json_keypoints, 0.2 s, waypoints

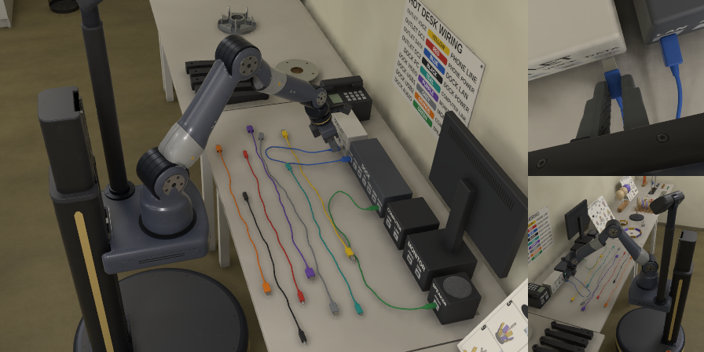R 624 178 44, 39 0 -92, -1 -100 0, 14. Base. Camera -38 -1305 1280, 21 73 -65, 96 -26 2
{"arm": {"points": [576.6, 178.1, 154.1, 624.0, 195.3, 43.8, 623.7, 161.3, 43.7]}, "base": [0.0, 0.0, 0.000]}

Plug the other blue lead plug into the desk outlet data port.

{"arm": {"points": [581.1, 179.0, 154.0, 628.8, 189.0, 43.8, 628.6, 168.8, 43.8]}, "base": [0.0, -0.1, 0.000]}
